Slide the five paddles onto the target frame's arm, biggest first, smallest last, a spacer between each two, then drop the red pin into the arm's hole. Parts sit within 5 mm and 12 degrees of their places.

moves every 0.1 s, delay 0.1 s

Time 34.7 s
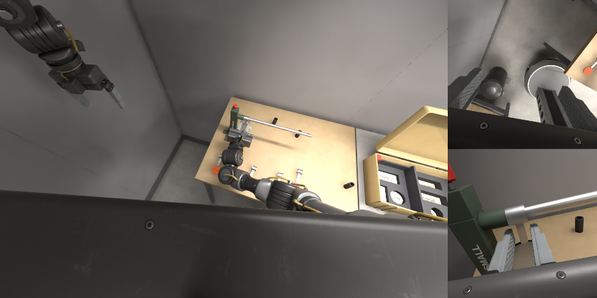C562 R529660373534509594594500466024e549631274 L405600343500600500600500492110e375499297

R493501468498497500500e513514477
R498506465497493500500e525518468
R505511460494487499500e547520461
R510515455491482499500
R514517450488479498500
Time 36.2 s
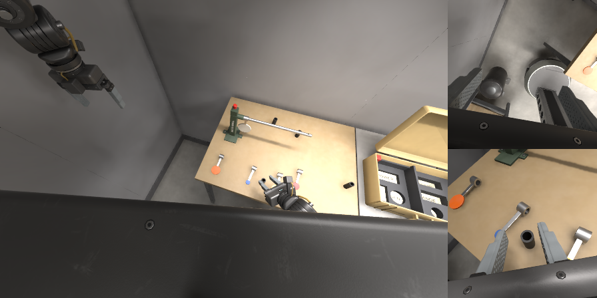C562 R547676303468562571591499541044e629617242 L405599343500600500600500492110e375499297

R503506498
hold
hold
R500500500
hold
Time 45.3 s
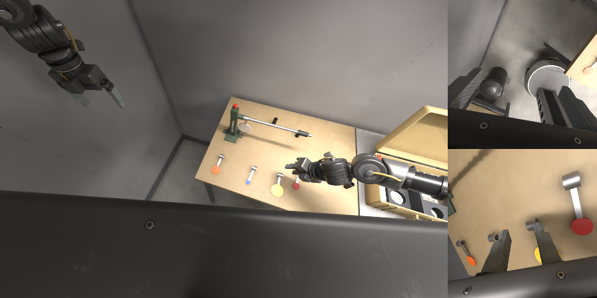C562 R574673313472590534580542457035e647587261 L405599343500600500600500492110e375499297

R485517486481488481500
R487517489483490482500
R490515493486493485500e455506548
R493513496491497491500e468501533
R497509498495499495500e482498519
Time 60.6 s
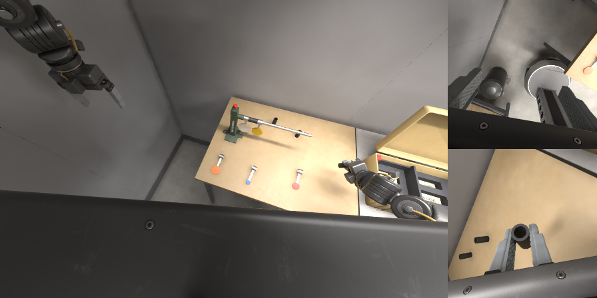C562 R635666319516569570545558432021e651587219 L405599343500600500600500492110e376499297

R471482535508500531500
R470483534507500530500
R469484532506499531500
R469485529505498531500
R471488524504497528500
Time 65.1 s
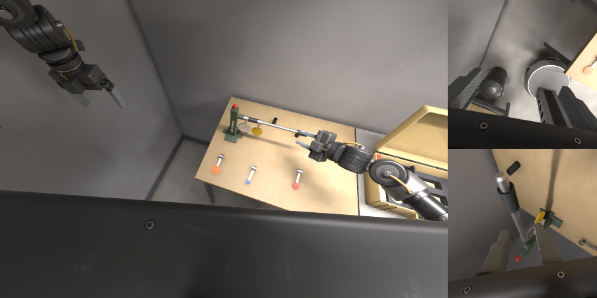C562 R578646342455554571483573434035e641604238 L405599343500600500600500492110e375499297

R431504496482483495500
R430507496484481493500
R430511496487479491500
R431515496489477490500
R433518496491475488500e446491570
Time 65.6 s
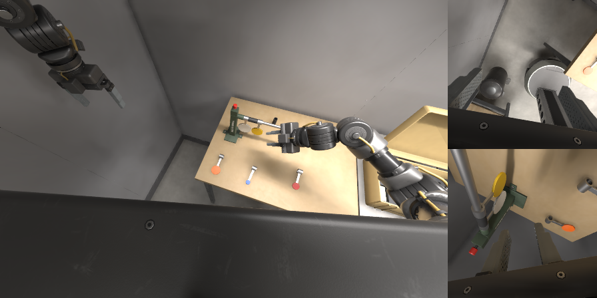C562 R545648340446575539511552415035e626608272 L405599343500600500600500492110e375499297

R435521495494474486500e445478570
R441524494496473484500e443472564
R447527494498474484500e436473555
R451529493499473482500e429473548
R456532493501474480500e423472540
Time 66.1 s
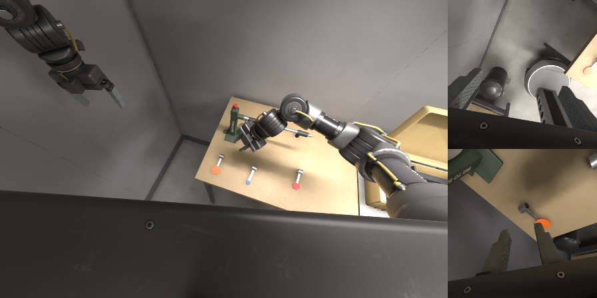C562 R514659337456589508557535426035e598600304 L405599343500600500600500492110e376499297

R464534492502475479500e418475529
R470536492502477478500
R480535492502482479500
R487533492503486482500
R495525494502492489500
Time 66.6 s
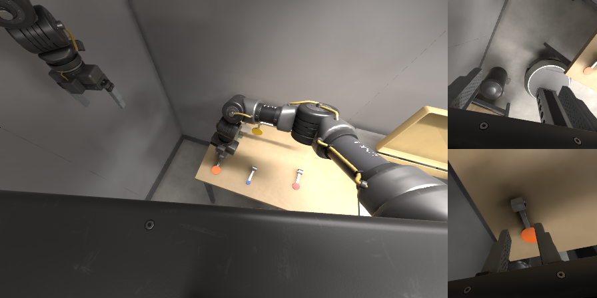C562 R497676334489599498590509456035e560590316 L405600343500600500600500492110e376499297

R499517497502496494500
R501508500
hold
hold
hold
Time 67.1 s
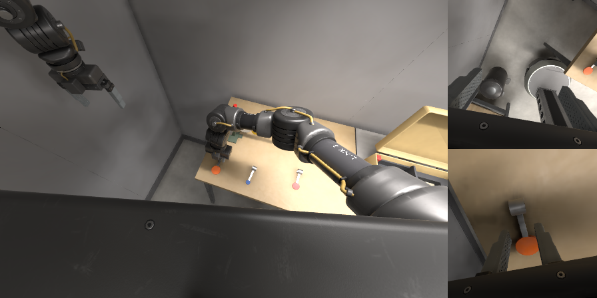C562 R495684333500600500593500464035e548592314 L405600343500600500600500492110e375499297

R500506500
R500514500
R500518499
R500518499
R500514500
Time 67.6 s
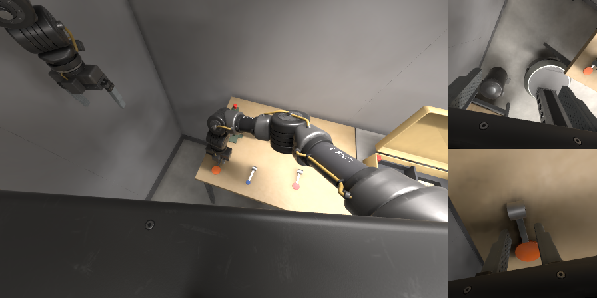C562 R495689333500600500593500464035e546594312 L405600343500600500600500492110e376499297

R500510500
R500506500
hold
hold
R500499500500501500465
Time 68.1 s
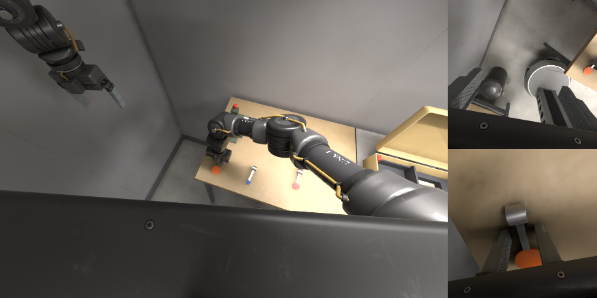C562 R495693333500600500593500464035e545596310 L405600343500600500600500492110e376499297

hold
R500500500500500500500
hold
hold
hold
R501500500
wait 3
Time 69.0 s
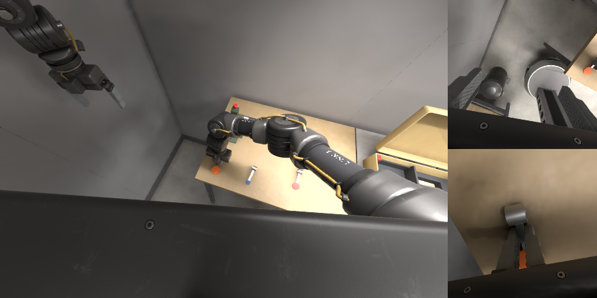C562 R496693333500600500593500463009e545596311 L405600343500600500600500492110e376499297

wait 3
R501489500
R502478500
R505468500503500503500
R509467497505499506500
R518466495508499507500
R526467492510499508500
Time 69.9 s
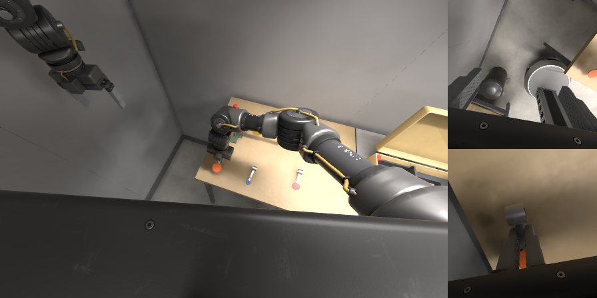C562 R498683333497600504593505464009e555593314 L405600343500600500600500492110e376499297

R534467489512500509500
R540468486513500509500
R547470483514501507500
R553472483515502506500
R559475482515502505500e568492479
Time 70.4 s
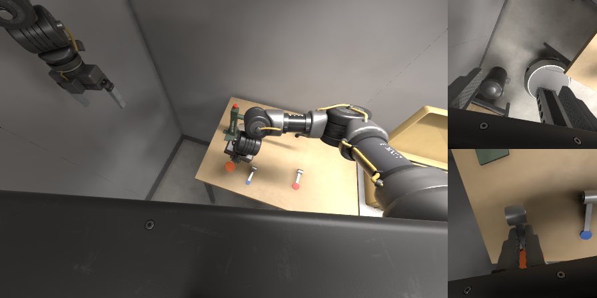C562 R515667327484595525591524467009e586590314 L405600343500600500600500492110e375499297

R562477482515503504500
R563481484514503501500
R563484486513504500500
R557489489511504499500
R548492492510504498500
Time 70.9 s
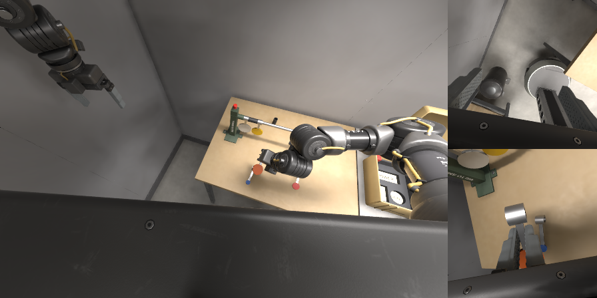C562 R545656319481585549588537470009e620588298 L405599343500600500600500492110e375499297

R539494495508503497500
R533495497507502497500
R529496499506502497500
R530496500507502497500
R534496502508502496500e512513432
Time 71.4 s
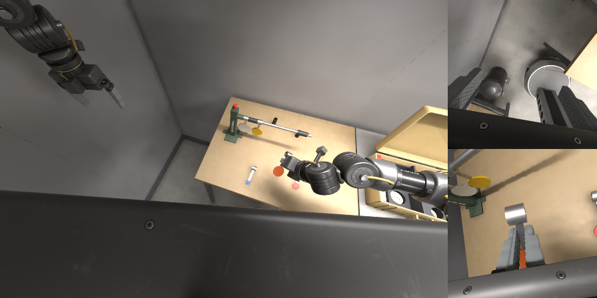C562 R564654316488579560588537470009e642594262 L405599343500600500600500492110e375499297

R540498504509503494500e507510440
R550500511510504491500e501509450
R557503517511505487500e497511459
R558506525512505484500e491516474
R552509532512505482500e484524489
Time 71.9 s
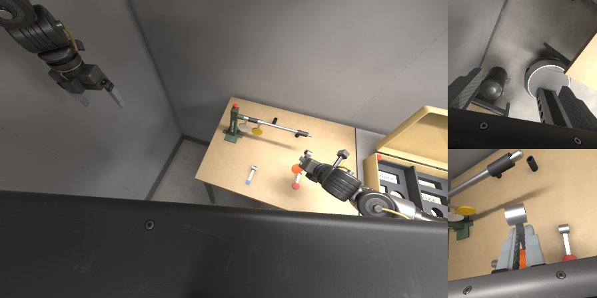C562 R586653319501570571591529470009e646598235 L405599343500600500600500492110e375499297

R540512540510504481500
R528513545508503481500
R512511542506502484500
R502509533504502488500
R496505521
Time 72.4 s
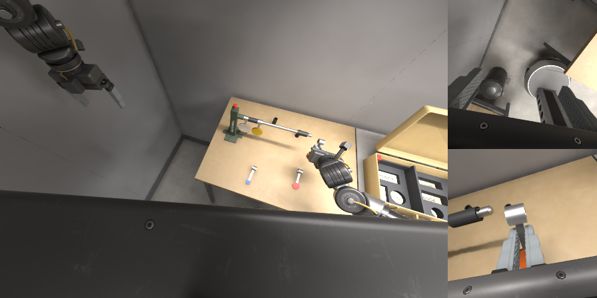C562 R605658337525555580594505467009e636611237 L405599343500600500600500492110e375499297

R494502510501500498500
R496500503
hold
hold
hold
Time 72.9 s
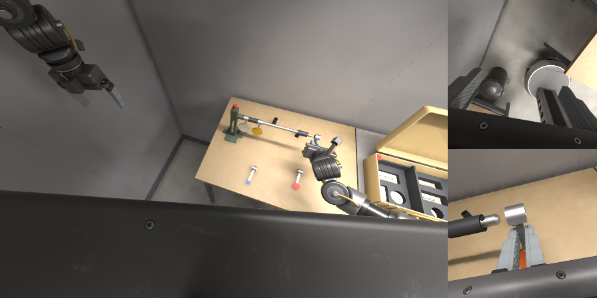C562 R604660343529552580594500466009e631616241 L405599343500600500600500492110e375499297

hold
hold
hold
R499499500
hold
hold
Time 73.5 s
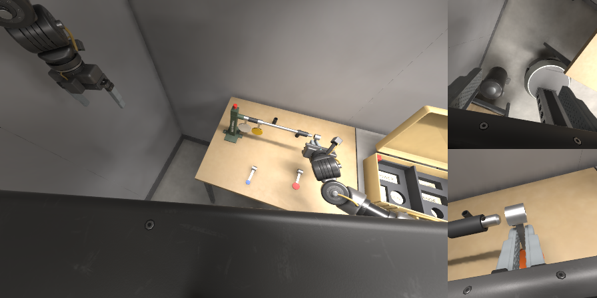C562 R604660343529552580594500466009e631616241 L405599343500600500600500492110e375499297

R499500500
hold
hold
R495500501
R490500503
R487500504
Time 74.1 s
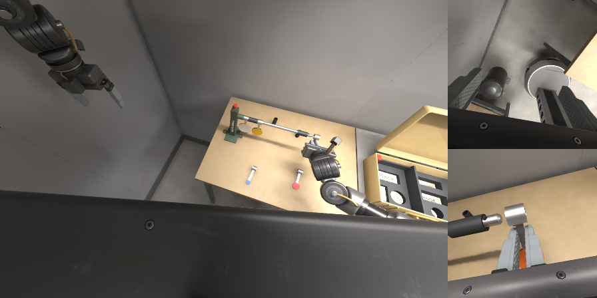C562 R603660343529552580594500466009e630617241 L405599343500600500600500492110e375499297

R486499505501500499500
R482499507503500498500
R476500509506500498500
R466500514511500497500
R457500519514500495500
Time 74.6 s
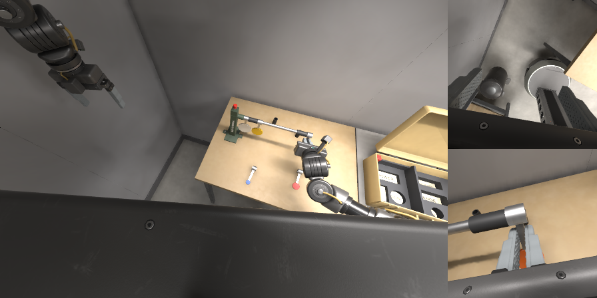C562 R595660346529549582594500466009e621623244 L405599343500600500600500492110e375499297

R450500522516500494500
R449500522516500494500
R452500520515500495500
R457499518514500496500
R466499515511500497500
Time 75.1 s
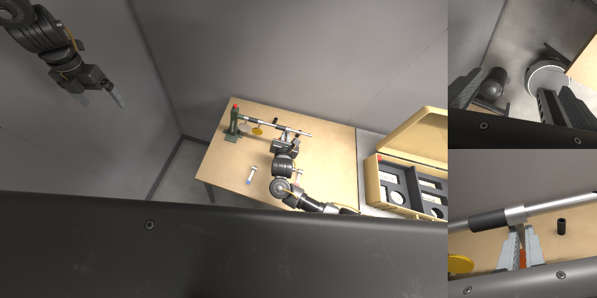C562 R572660356533523591594500466009e595636252 L405599343500600500600500492110e376499297

R474499511508500497500
R484499507505500498500
R490500504503500499500
hold
R499500500
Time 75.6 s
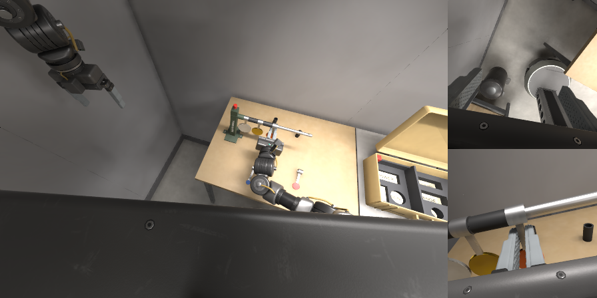C562 R561660362534510594594500466009e580638257 L405599343500600500600500492110e376499297

R499500500500499500500
hold
hold
R500500500500500500514
hold
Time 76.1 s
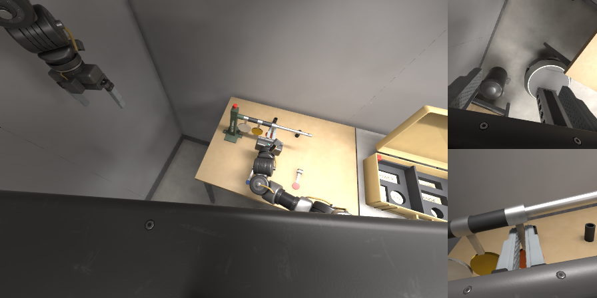C562 R560660362533509594594500466009e580638257 L405599343500600500600500492110e375499297

hold
hold
hold
hold
hold
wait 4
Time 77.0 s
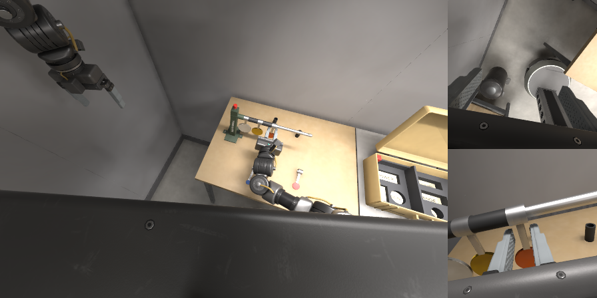C562 R560660362533509594594500466023e580638257 L405599343500600500600500492110e376499297

hold
R497499488500500500521
R494498477
R496497470500499501500e504505474
R503494471501498503500e513503472
R516490470501495506500
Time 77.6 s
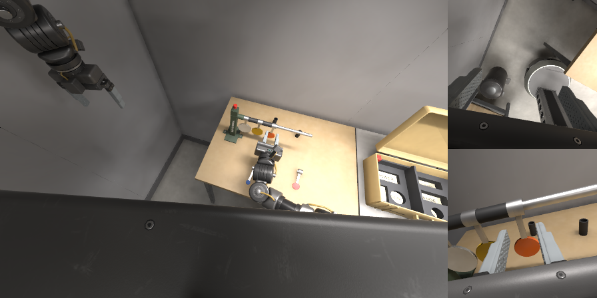C562 R559659354533510594594501467044e581639252 L405599343500600500600500492110e376499297

R527486471501491508500
R535482477500488509500
R537478486499486509500
R536476498498485507500
R533474509497484505500
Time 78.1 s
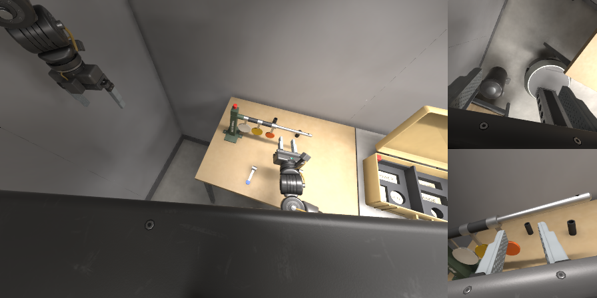C562 R572651343514514598598514484044e607633239 L405599343500600500600500492110e375499297

R528475521495483503500
R524478530492483501500
R520482538490483498500
R514489542489483495500
R509496546487483493500
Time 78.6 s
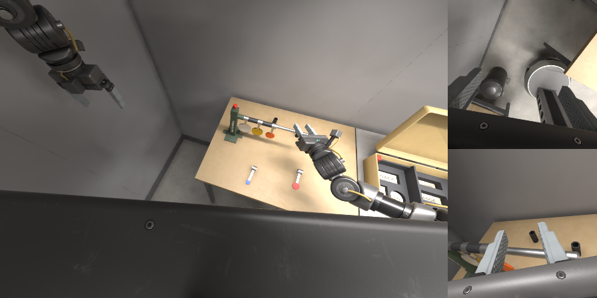C562 R585640355486525596598516510044e638607246 L405599343500600500600500492110e375499297

R504503547486484492500
R499512548484486490500
R494521546482487489500
R490531543481488488500
R487539538480489488500
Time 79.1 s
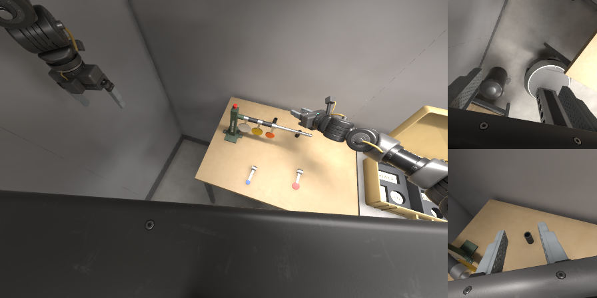C562 R585646378470552580595507531044e640594267 L405599343500600500600500492110e375499297

R484547530480491487500
R484551525481493488500
R485552517483495490500
R488546510487497492500
R492534505492499494500
